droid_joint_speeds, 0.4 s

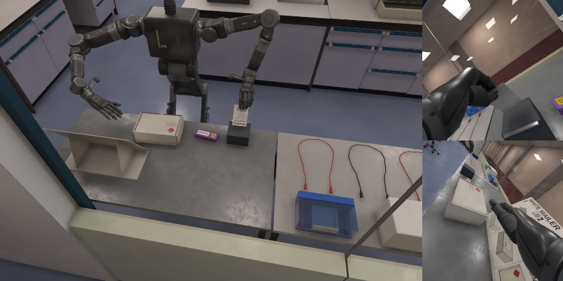R joints 66 65 -79 89 132 -47 -71, 476 -253 140, 11 29 -95, 34 89 31, 29, tips 62 100 76, 26 138 102, 4 150 106, -17 140 104, -39 118 91. L joints 3 110 -65 126 -73 -62 161, 351 446 187, 74 -2 -67, -67 1 -74, 0, tips 15 -43 124, 21 -55 125, 4 -54 125, -12 -51 121, -28 -52 109. Torso joints 384. Base. Camera 1490 495 1236, -64 -12 -76, -17 99 -2

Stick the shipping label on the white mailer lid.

[-0.01, -0.01, 0.00, 0.01, -0.01, 0.01, 0.00, 0.69, -0.003, 0.001, -0.001, 0.000, 0.005, -0.005, 0.000, 0.005, -0.005, -0.003, 0.008, -0.009, 0.000, 0.002, -0.003, 0.03, -0.06, 0.10, 0.04, 0.11, 0.08, -0.14, 1.00, 0.000, 0.000, 0.000, 0.000, 0.000, 0.000, 0.001, 0.002, 0.000, 0.000, 0.000, 0.000, 0.000, 0.000, 0.000, 0.000, 0.000, 0.000, 0.000]
